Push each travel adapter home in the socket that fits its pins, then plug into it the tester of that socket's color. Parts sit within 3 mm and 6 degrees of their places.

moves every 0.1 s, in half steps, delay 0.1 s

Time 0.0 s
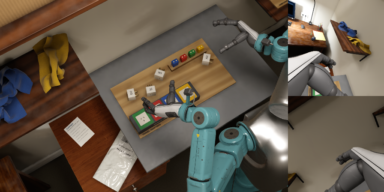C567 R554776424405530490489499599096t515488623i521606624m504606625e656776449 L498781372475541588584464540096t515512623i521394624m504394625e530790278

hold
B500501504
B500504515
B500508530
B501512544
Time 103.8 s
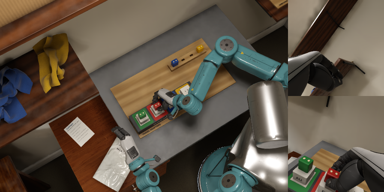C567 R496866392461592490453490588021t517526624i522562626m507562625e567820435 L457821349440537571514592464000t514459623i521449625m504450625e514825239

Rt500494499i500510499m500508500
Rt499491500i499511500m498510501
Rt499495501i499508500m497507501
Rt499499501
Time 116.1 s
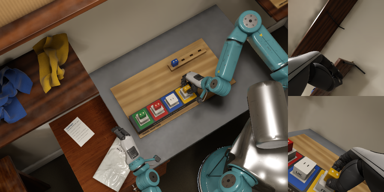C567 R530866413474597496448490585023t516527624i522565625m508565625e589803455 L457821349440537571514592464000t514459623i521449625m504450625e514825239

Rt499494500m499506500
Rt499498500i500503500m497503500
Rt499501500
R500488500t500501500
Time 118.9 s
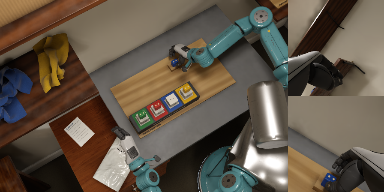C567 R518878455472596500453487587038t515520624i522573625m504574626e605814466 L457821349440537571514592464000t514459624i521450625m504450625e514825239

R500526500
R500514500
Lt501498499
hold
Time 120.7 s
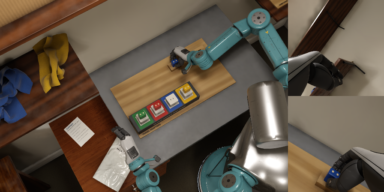C567 R518881455472596500453487587017t516530624i521562625m504561625e605816466 L457821349440537571514592464000t514459624i522449625m504450625e514825239

R500466498t501519494
R498442486
R496430466e492458491
R494430442
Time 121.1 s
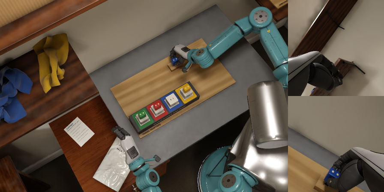C567 R518871452472596500453487587017t515530624i522561625m504561625e605811465 L457821349440537571514592464000t514459624i522449625m504450625e514825239

R492436424502498500500
R492448412 Lt501497499i499503499
R491458406e445468463
R490466402e442466458
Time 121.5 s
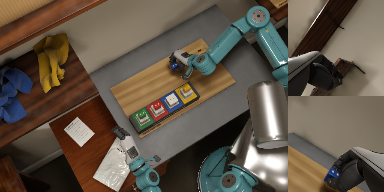C567 R516860434472596500453486587017t515530624i522561625m504561625e596804459 L457821349440537571514592464000t514458624i521449625m504450625e514825239

R490472400 Lt501498499i500503499
R490478402500498500500
R491488408
R491500418
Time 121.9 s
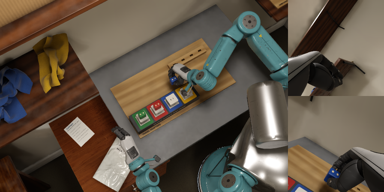C567 R514855414472596500452486587017t515530624i522561625m504561625e583800449 L457821349440537571514592464000t514459623i522450625m504450625e514825239

R491512430e456500457
R495520450498498500500e468506467
R497526470e478510478
R498522488
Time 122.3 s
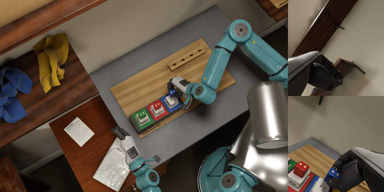C567 R513859403472596500451486586017t515530624i522561625m504561625e576801442 L457821349440537571514592464000t514459623i522450625m504450625e514825239

R499512496
hold
hold
hold
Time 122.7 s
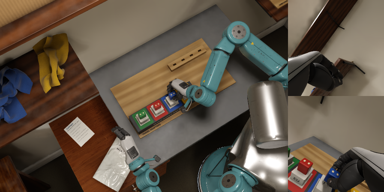C567 R513860402472596499451486586017t515530624i522561625m504561625e575801442 L457821349440537571514592464000t514459623i522450625m504450625e514825239

R498502500498498498500
R496504501496496499500
R498506502496496499500
R500506502
R500506500
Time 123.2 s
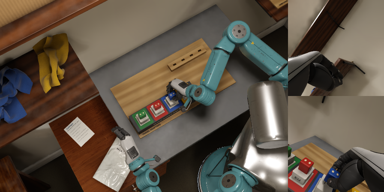C567 R513861402473596496449489585017t515530624i522561625m504561625e576802443 L457821349440537571514592464000t514459623i522450625m504450625e514825239

R500508500
R500510500
R500510500
hold
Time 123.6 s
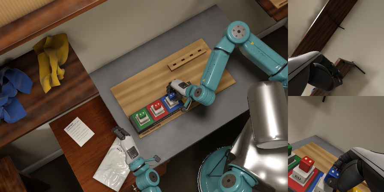C567 R513863402473596496449489585017t515530624i522561625m504561625e576803443 L457821349440537571514592464000t514459623i522450625m504450625e514825239

hold
R500512500t502524491i498485494m501492497
R500522500t504538481i498475488m501486494
R502528502t506547473i498469483m501483492
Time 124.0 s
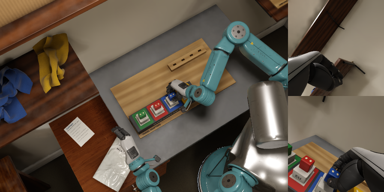C567 R513864402472596497449488585016t515530624i521561625m504561625e576804443 L457821349440537571514592464000t514459623i522450625m504450625e514825239

R502534502i499468483
R502534502m501482492
R500540502t506546473
R500540502
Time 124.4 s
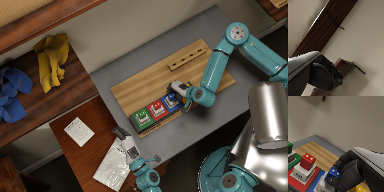C567 R513866402471596497449488585015t516532623i521562625m504561625e575806443 L457821349440537571514592464000t514459623i522450625m504450625e514825239

R500530502
R500518502
R498506502
R498504502
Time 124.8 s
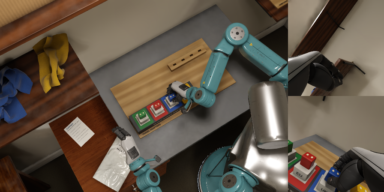C567 R513866402472596497449488585015t516531623i521561625m504561625e575806443 L457821349440537571514592464000t514459623i522450625m504450625e514825239

Re500494498
hold
hold
hold
